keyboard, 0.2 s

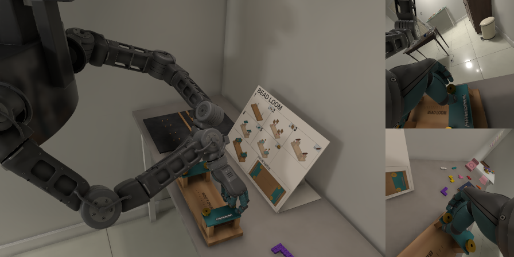R 130 768 717, 1 100 0, 68 -1 -74, 38, tips 14 18 124, 24 72 125, 6 72 125, -10 41 60. L -27 767 875, 0 100 1, 73 -1 68, 37, tips 15 -20 124, 24 -71 125, 7 -73 125, -10 -41 60. Base. Camera 866, 0 56 83, 100 0 0

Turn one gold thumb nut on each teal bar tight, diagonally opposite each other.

R> thumb 0 3 1 middle 0 -1 0 ring 0 -2 4 L> z2 ring 0 1 4
